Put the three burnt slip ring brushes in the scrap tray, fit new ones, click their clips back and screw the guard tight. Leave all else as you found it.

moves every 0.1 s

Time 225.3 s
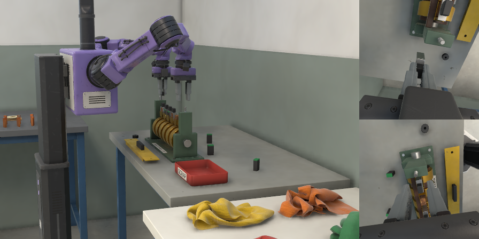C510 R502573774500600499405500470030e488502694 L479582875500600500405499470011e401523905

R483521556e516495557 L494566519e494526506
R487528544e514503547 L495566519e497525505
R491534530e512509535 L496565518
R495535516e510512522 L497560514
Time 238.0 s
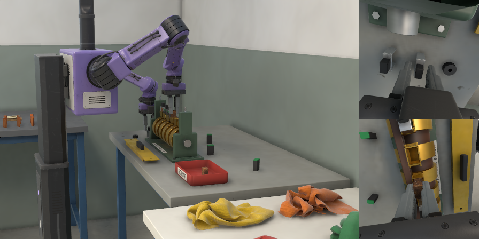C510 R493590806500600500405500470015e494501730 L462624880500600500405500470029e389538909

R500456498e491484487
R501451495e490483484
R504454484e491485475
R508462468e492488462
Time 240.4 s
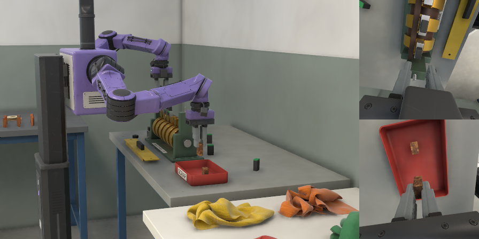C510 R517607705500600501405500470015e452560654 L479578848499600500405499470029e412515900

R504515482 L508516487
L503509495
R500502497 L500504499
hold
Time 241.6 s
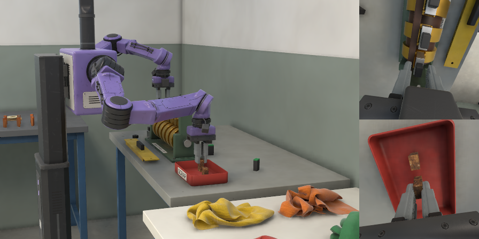C510 R518620702500600500405500470015e449566655 L480588846500600500405500470029e417519899

R499518500 L500504501
R499511500
R500505500
hold
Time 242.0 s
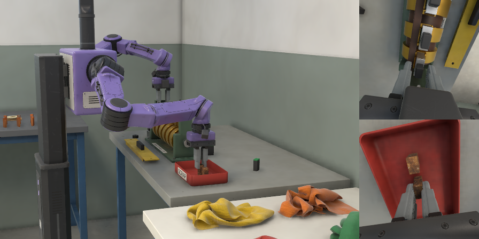C510 R518625702500600500405500470015e448568656 L480589846500600500405500470029e417519899

hold
L500500500500500500470
hold
hold
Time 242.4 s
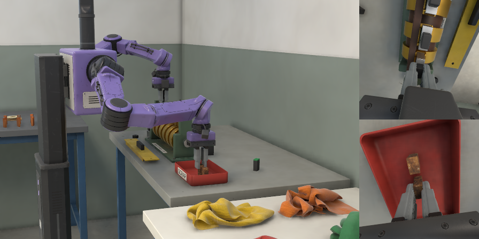C510 R518625702500600500405500470015e448568656 L480589846500600500405500470012e417519899

hold
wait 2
R500500500500500500519
hold
hold
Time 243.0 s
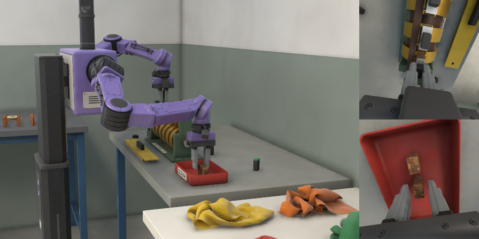C510 R518625702500600500405500470034e448568656 L480589846500600500405500470011e417519899

hold
R500495501 L500497500
R499487501 L500492500
R498474506 L500486500
R495462514e510485497 L499479500
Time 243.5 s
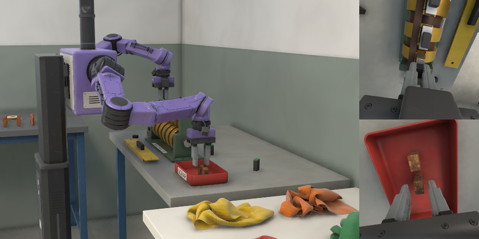C510 R518621702500600500405500470034e448566655 L481587846500600500405500470011e417518899

R492456527500500500496 L499474500
R489455539 L500462500e494486497
R487458548 L501453503e493483496
R485460551 L501451506e492483496
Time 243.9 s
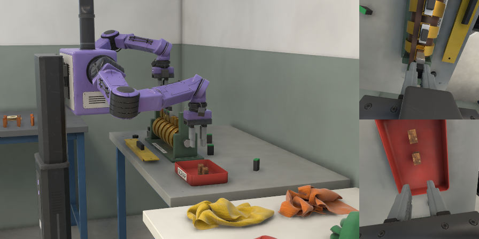C510 R516607712501600500405501470030e457556654 L480577846500600500405500470011e415514898

R484461552 L503460518
R484461552 L507473534
R485461552 L511489549
R485461554 L512504557
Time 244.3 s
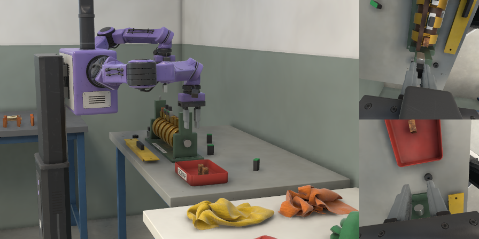C510 R510591732501600499405500470030e470531659 L483564856500600500405500470011e410511899

R485461554e525436537 L512521555
R485461554e521443541 L510537547e495526511
R485465555e518449545 L508551538e498530510
R484471558e516453550 L507560531e499530509
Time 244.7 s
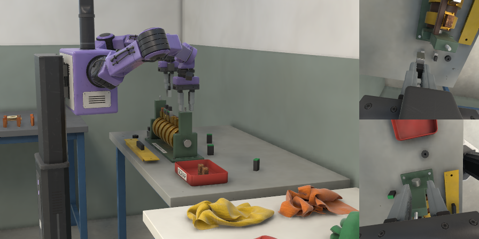C510 R505578751501600499405500470030e479510673 L487574873499600499405499470011e408519903

R483481561e516460555 L506564527e501528507
R482490564e517467559 L505566526e502527505
R482498565e516475562 L505566524e504527504
R482502566e514481564 L505566523e506526502
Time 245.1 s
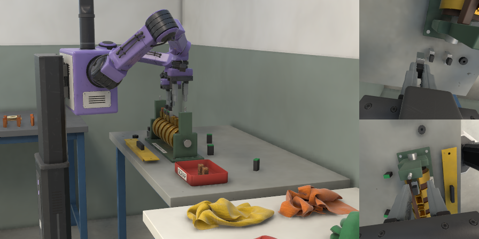C510 R499573773500600499405500470030e485496694 L489597883499600500405499470011e409529905

R482504566e511487565 L505563519e508524500
R482505566e508492565 L503557513e508522499
R482505565e504496565 L502547507
R482505565e501500564 L501535503
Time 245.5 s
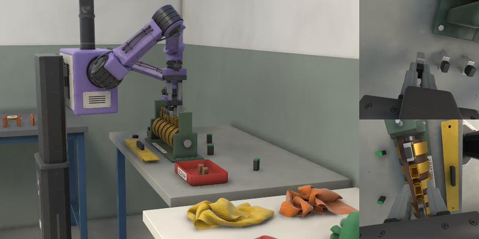C510 R494575793500600499405500470030e488493717 L490616888499600500405499470011e412537904

R482505565e497503563 L500523500
R482505566e494507562 L500514499
R482505566e491511561 L500508499
R482505566e488515560
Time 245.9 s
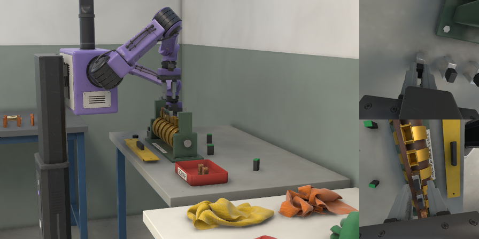C510 R487577819500600499405500470030e487494740 L491624889500600500405500470012e414539904

R483506564
R485507561
R487514552
R490523539
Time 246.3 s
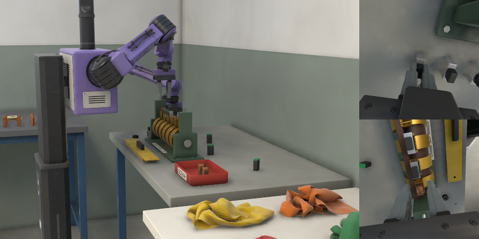C510 R482579838500600499405499470030e481501760 L491624889500600500405500470011e414539904

R495530524
R499530512
R502526505e503515507
R501521501
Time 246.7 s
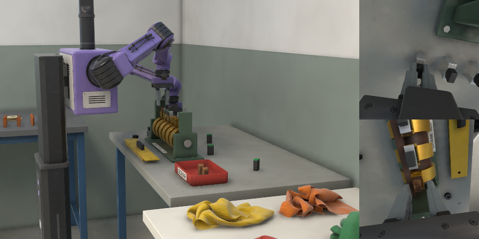C510 R480589846500600499405500470030e480508767 L491624889500600500405500470011e414539904

R501516501
R501511500
R501507500
hold
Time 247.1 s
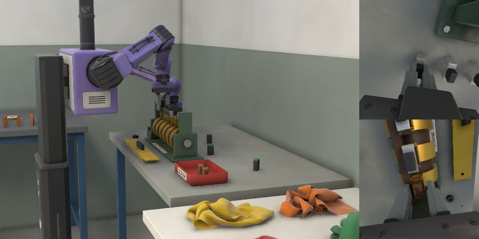C510 R480594846500600500405500470030e481510767 L491624889500600500405500470011e414539904

hold
hold
R500500500500500500482
hold
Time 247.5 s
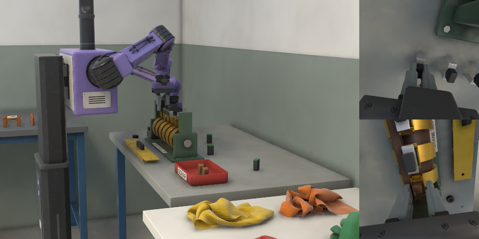C510 R480594846501600500405500470016e481510767 L491624889500600500405500470011e414539904

hold
hold
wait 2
L500501499500500500518
hold
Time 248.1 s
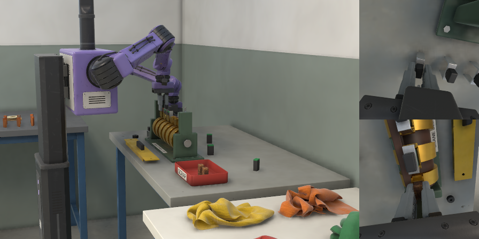C510 R480594846501600500405500470015e481510767 L491624889500600500405500470029e414539904

hold
hold
R499497500 L499495500
R499490500 L499487500
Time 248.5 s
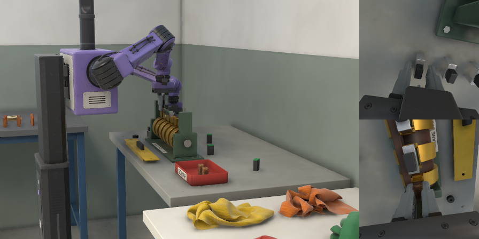C510 R480594846500600500405500470015e481510767 L491624889500600500405500470029e414539904

R499479500 L497474500
R499466500 L493461499
R500456499 L485451498
R500449498e497481489 L477446498
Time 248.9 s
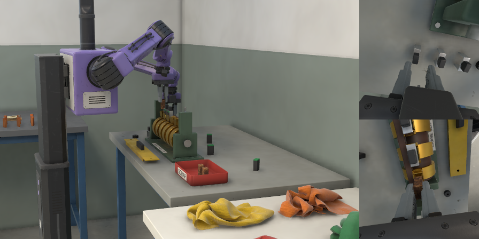C510 R480582846500600500405500470015e479506766 L488610889500600500405500470029e409534905

R503452489 L471445497e465485506
R507460476 L468445497e463489505
R512472459 L467446497e465491503
R515483446 L467445496e465494502
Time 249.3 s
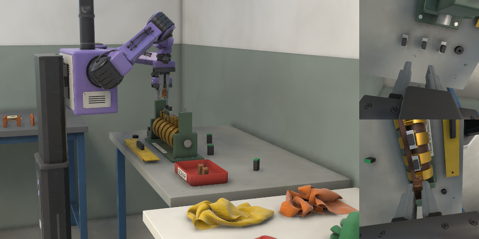C510 R482570839500600500405500470015e481498757 L478593888501600500405501470029e396530907

R518492437 L468447496
R519496433 L470451496
R519497433e513490436 L476460498
R518497433e510494435 L483472499
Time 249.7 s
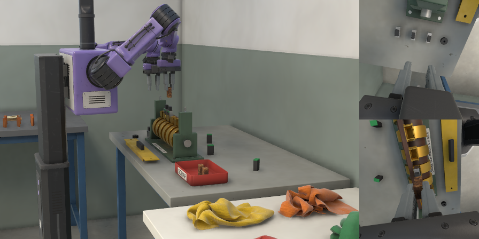C510 R489567814500600501405501470015e486491735 L467574887501600500405501470029e386528908

R518497433e507498435 L490484499
R519497433e503501435 L495492500
R519497433e499506435 L498497500
R519497433e495510435
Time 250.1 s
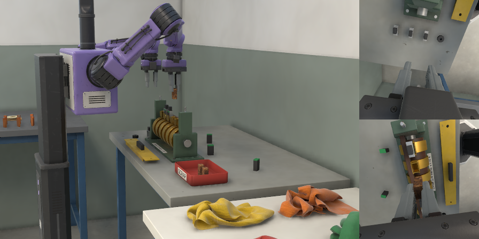C510 R495565790500600501405501470015e487491711 L465571887500600500405500470029e384528908

R518498433e492515435
R519498433
R518502434
R518509435
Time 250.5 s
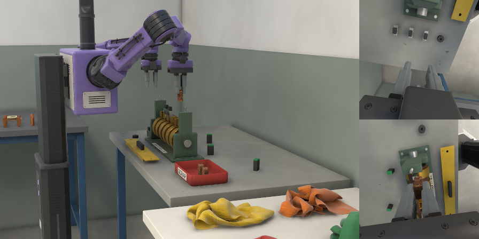C510 R501565767500600501405501470015e483498688 L465571887500600500405500470029e384528907

R517519438e486539445
R516530442e487546450
R515539446e487552455
R514544449
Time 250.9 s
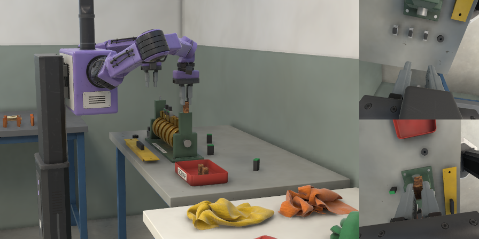C510 R506575747500600501405500470015e477513670 L465571887500600500405500470029e384528907

R513547451
R513548451
R513549452
R513549452
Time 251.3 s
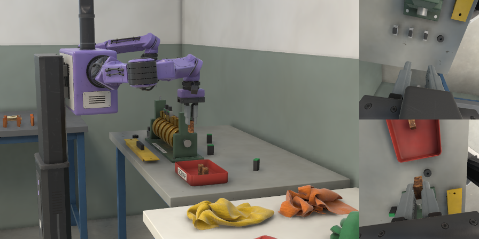C510 R510592730500600501405500470015e469534658 L465571887500600500405500470029e384528907

R512548453
R511546456
R509538463
R507528473
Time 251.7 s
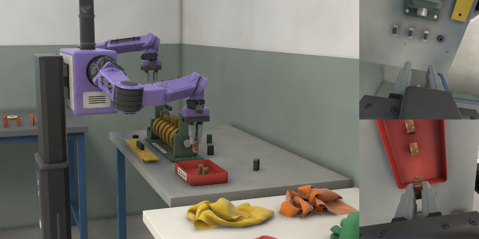C510 R514606716500600501405500470015e458553654 L465571887500600500405500470029e384528907

R504517483
R502508492
hold
hold
hold
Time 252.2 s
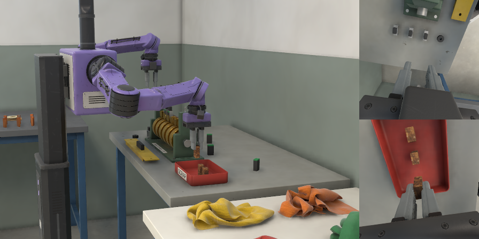C510 R515610713500600500405500470015e455556654 L465571887500600500405500470029e384528907

R500507500
R500515500
R500525500
R500530500
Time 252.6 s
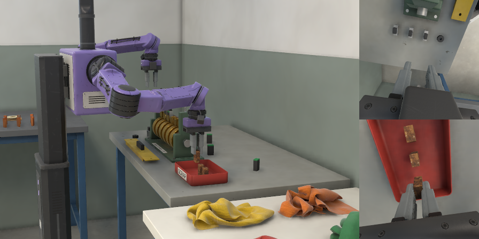C510 R515615713500600500405500470015e455556654 L465571887500600500405500470029e384528907

R500529500
R500525500
R500517500
R500511500
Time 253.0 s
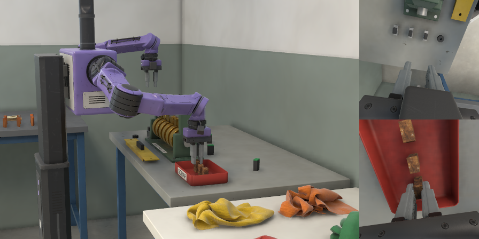C510 R515624713500600500405500470015e456556654 L465571887500600500405500470029e384528907

hold
R500502500
hold
hold
R499500500500500500519
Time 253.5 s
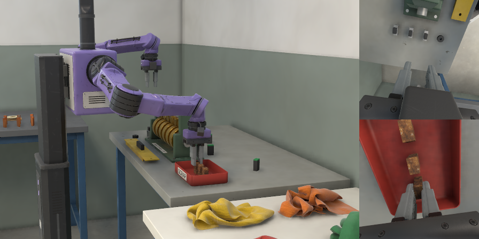C510 R515625713500600500405500470015e456556654 L465571887500600500405500470029e384528907

hold
hold
hold
R500496500
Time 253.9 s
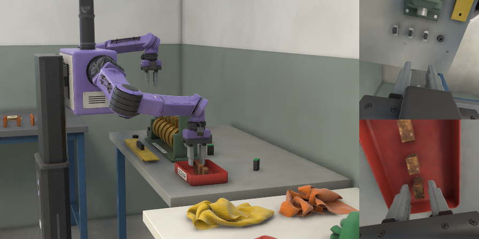C510 R515625713500600500405500470034e456556654 L465571887500600500405500470029e384528907

R501489500
R505481501500502500500
R514475503500506500500
R526477507500512500500
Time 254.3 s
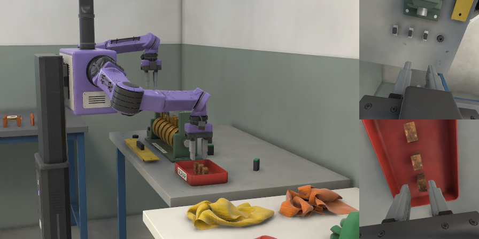C510 R517618713500600500403500474034e457554654 L465571887500600500405500470029e384528907

R539485509500517501500
R550493511500522500500
R557497512500525500500e556427545
R560500515500526499500e551453551
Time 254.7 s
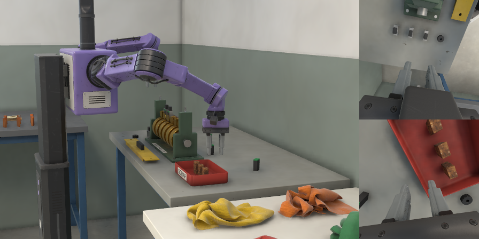C510 R535615716499600499400499501034e476528663 L465571887500600500405500470029e384528907

R561503517501526499500e546475552
R561505517501526499500e541488552
R561505516501526499500e537500551
R559505515500525499500
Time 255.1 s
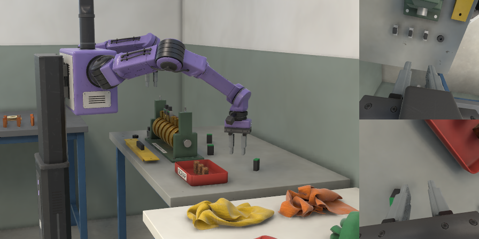C510 R556617721499600500405499532034e491522682 L465571887500600500405500470029e384528907

R554505514500523499500 L500500500
R545505512500520499500
R532504508500514499500
R520503505501509499500
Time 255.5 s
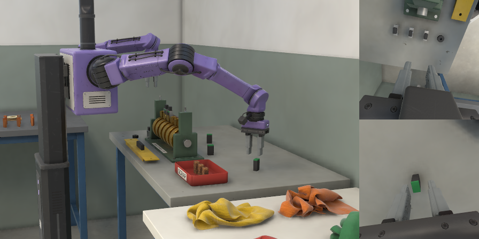C510 R571618726499600499415500552034e500526697 L465571887500600500405500470029e384528907

hold
hold
R501500499
hold
hold
